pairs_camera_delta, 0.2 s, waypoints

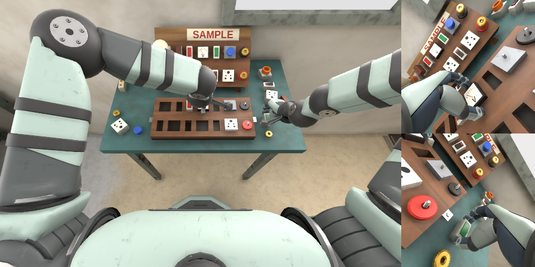R 247 -57 635, 1 45 89, -1 -89 45, 39, tips 13 14 104, 20 65 105, 6 65 105, -8 34 52. L 9 -109 644, 0 45 89, -1 89 -45, 54, tips 12 -6 104, 20 -73 105, 6 -73 105, -8 -34 55. Base. Head 0 63. Camera 570, 0 -45 -89

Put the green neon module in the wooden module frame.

R: position x=-2 y=-10 z=-16 grip=-15 thumb thumb_x=+2 thumb_y=+25 thumb_z=-6 index index_x=-1 index_y=-13 index_z=-2 middle middle_x=-1 middle_y=-13 middle_z=-3 ring ring_x=+0 ring_y=+0 ring_z=-1 | L: position x=-10 y=-8 z=-21 rotation rx=-0.1 ry=+2.0 rz=+4.1 grip=+5 thumb thumb_x=+0 thumb_y=+2 thumb_z=+0 index index_x=+0 index_y=-3 index_z=+0 middle middle_x=+0 middle_y=-2 middle_z=+0 ring ring_x=+0 ring_y=+0 ring_z=+0 | base forward=+0 left=+0 turn_left=+0.0
